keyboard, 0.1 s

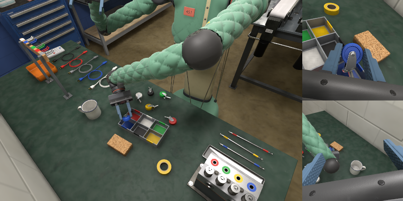R -312 278 789, -1 35 -93, -92 -37 -13, 110. L -185 665 470, 27 43 -86, -96 0 -29, 38. Camera 760, -7 76 64, 100 9 0

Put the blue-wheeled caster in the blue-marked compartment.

L> x10
